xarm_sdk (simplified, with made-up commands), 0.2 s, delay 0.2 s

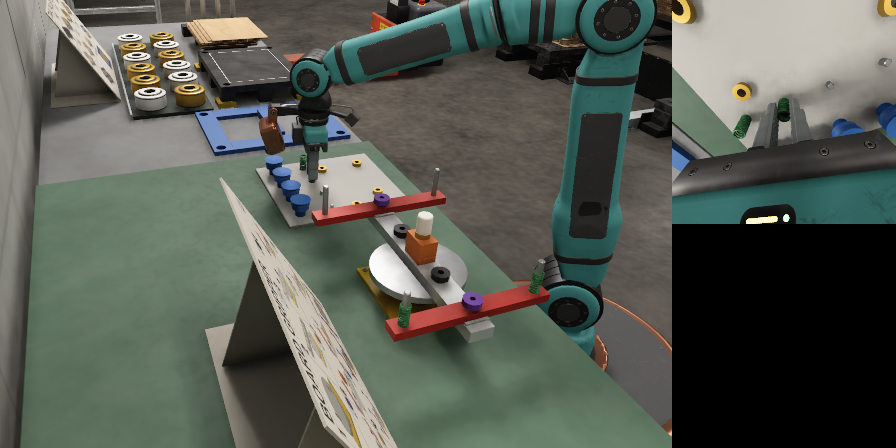R 530 -362 25, 0 0 -100, 22 98 0, 16. Base. Camera 942 716 632, -34 -77 -54, -92 38 4
arm.set_servo_cartesian([530.3, -362.1, 25.1, 179.9, 0.0, 167.5])
arm.set_gripper_position(121)
base.move(0.0, 0.0, 0.0)

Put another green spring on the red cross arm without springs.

arm.set_servo_cartesian([526.9, -354.9, 53.6, 180.0, 0.1, 167.5])
arm.set_gripper_position(91)
